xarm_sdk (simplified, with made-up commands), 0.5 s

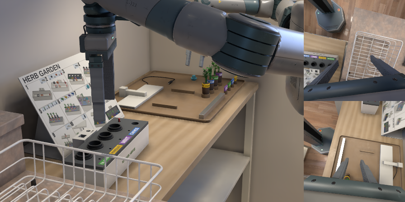R 410 -538 178, 14 36 -92, 94 -33 1, 47. L 623 398 332, 0 0 -100, 0 100 0, 128. Base. Camera 440 1409 697, 7 -94 -33, -100 -7 -2
right.set_servo_cartesian([409.8, -537.8, 178.0, 179.2, -22.8, 70.8])
right.set_gripper_position(309)
left.set_servo_cartesian([623.3, 397.9, 332.4, 180.0, -0.1, -179.9])
left.set_gripper_position(850)
base.move(0.0, 0.0, 0.0)

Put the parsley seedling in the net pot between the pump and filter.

right.set_servo_cartesian([341.4, -662.6, 156.3, 179.6, -33.5, 69.8])
left.set_servo_cartesian([623.5, 397.9, 332.2, 180.0, -0.1, -179.9])
base.move(0.0, 0.1, 0.0)
